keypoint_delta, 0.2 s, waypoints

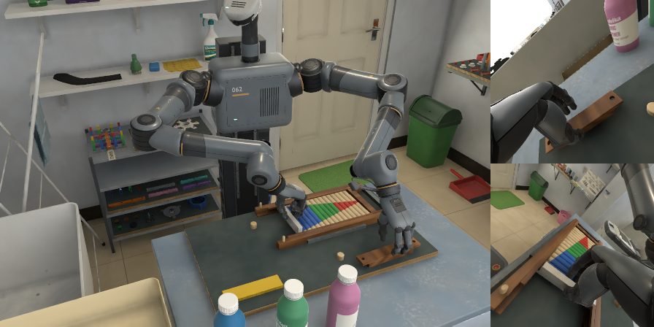R 121 811 1033, 2 100 -2, 93 -1 38, 13, tips 16 30 124, 25 59 124, 6 59 125, -14 43 56. L 384 801 881, 0 100 0, -38 0 92, 40, tips 16 -19 123, 26 -75 124, 6 -75 125, -13 -41 66. Base. Camera 1748, -1 52 86, 100 2 0

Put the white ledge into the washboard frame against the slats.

R477478496493499504507499499t500496500i500504500m500505500r500500500 L500500500498499504502499496t500500500i500499500m500500500r500500500 B500500500
